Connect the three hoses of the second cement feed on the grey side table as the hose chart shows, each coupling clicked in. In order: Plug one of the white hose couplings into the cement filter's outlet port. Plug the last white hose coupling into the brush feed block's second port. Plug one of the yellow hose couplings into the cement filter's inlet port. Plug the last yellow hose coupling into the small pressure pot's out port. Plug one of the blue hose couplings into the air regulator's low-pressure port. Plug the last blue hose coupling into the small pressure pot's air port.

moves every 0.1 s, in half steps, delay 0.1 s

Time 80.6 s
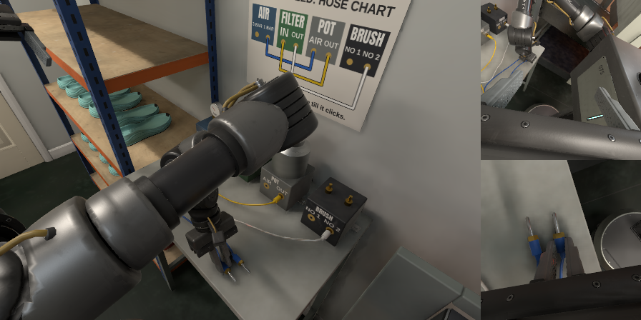C540 R492654328526590467422500438014e514549338 L399541364565550442447476419110e312553422

R489430533500474500500e473430508
R482424557500456500500e452426520
R476430580500446500500e442434530
R473446592500444500500e439446531
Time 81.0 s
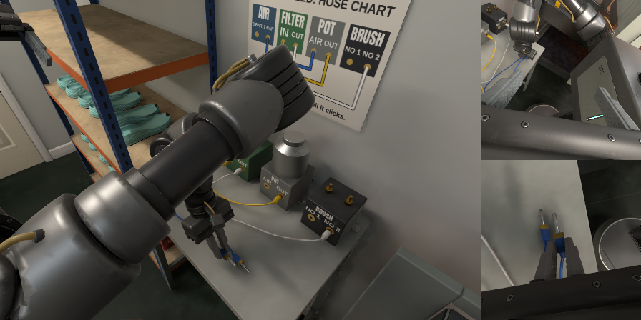C540 R490643334531591472432500426014e509538339 L399541364565550442447476419110e312553422

R468468602500446500500
R468486604500448500500
R465496608500450500500
R465498610502450502500
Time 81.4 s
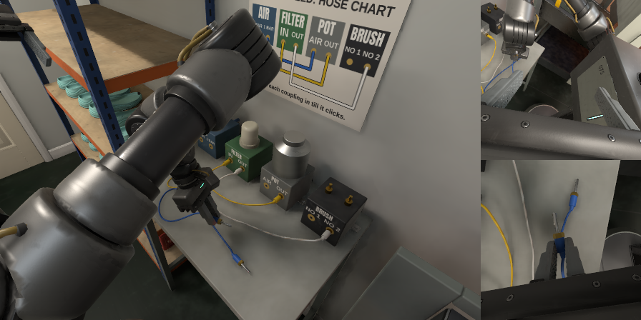C540 R484635353539591484463499407014e497531346 L399541364565550442447476419110e312553422

R463500609502450502500
R463500609502450500500e445500530
R463500607502452500500e446500528
R463500611502452500500e448504526
